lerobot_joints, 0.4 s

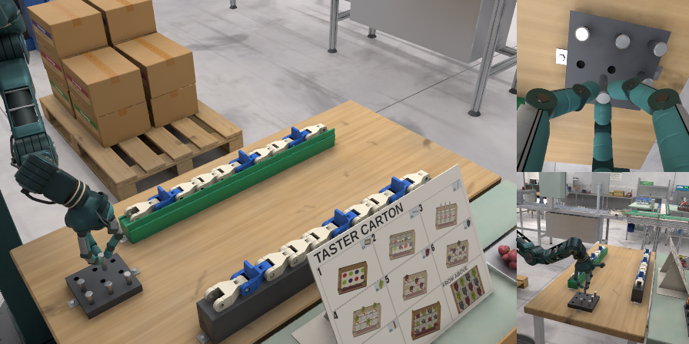R joints 101 58 62 41 -106 114, 41 -579 95, -2 -6 -100, -95 32 0, 10, tips 0 -13 152, 12 7 152, -12 7 152. Torso joints 588. Base. Camera -152 -1472 921, 46 66 -59, 80 -60 -4
{"j1.pos": 100.6, "j2.pos": 58.2, "j3.pos": 62.3, "j4.pos": 41.1, "j5.pos": -105.8, "j6.pos": 113.6, "grip.pos": 7, "thumb_x.pos": 0.0, "thumb_y.pos": -12.7, "thumb_z.pos": 152.3, "index_x.pos": 12.3, "index_y.pos": 7.1, "index_z.pos": 152.3, "middle_x.pos": -11.6, "middle_y.pos": 6.7, "middle_z.pos": 152.0, "t1.pos": 588.5, "forward.pos": 0.0, "left.pos": 0.0, "turn_left.pos": 0.0}

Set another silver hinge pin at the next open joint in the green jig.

{"j1.pos": 90.6, "j2.pos": 44.8, "j3.pos": 97.7, "j4.pos": 36.2, "j5.pos": -109.3, "j6.pos": 120.6, "grip.pos": 0, "thumb_x.pos": 0.0, "thumb_y.pos": 0.4, "thumb_z.pos": 145.3, "index_x.pos": -3.7, "index_y.pos": -2.9, "index_z.pos": 142.3, "middle_x.pos": 3.4, "middle_y.pos": -2.3, "middle_z.pos": 143.0, "t1.pos": 588.5, "forward.pos": 0.0, "left.pos": 0.0, "turn_left.pos": 0.0}
